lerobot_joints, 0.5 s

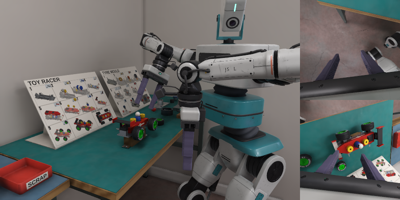R joints 120 47 -107 138 -98 74 -12, 398 -141 148, 42 9 -90, 88 22 43, 74. L joints 106 55 -108 113 96 -82 26, 422 250 72, 0 0 -100, -50 -87 0, 73. Torso joints 301. Base. Camera 765 764 392, -39 -89 -22, -92 40 1
{"right_j1.pos": 120.0, "right_j2.pos": 47.3, "right_j3.pos": -107.2, "right_j4.pos": 137.6, "right_j5.pos": -97.9, "right_j6.pos": 73.5, "right_j7.pos": -12.1, "right_grip.pos": 58, "left_j1.pos": 105.9, "left_j2.pos": 55.3, "left_j3.pos": -108.4, "left_j4.pos": 112.9, "left_j5.pos": 96.2, "left_j6.pos": -81.5, "left_j7.pos": 25.7, "left_grip.pos": 57, "t1.pos": 300.7, "forward.pos": 0.0, "left.pos": 0.0, "turn_left.pos": 0.0}

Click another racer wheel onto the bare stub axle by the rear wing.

{"right_j1.pos": 110.9, "right_j2.pos": 78.4, "right_j3.pos": -106.5, "right_j4.pos": 130.1, "right_j5.pos": -82.9, "right_j6.pos": 53.7, "right_j7.pos": -36.9, "right_grip.pos": 58, "left_j1.pos": 105.9, "left_j2.pos": 55.2, "left_j3.pos": -108.4, "left_j4.pos": 112.9, "left_j5.pos": 96.2, "left_j6.pos": -81.6, "left_j7.pos": 25.8, "left_grip.pos": 57, "t1.pos": 300.7, "forward.pos": 0.1, "left.pos": 0.0, "turn_left.pos": 0.0}
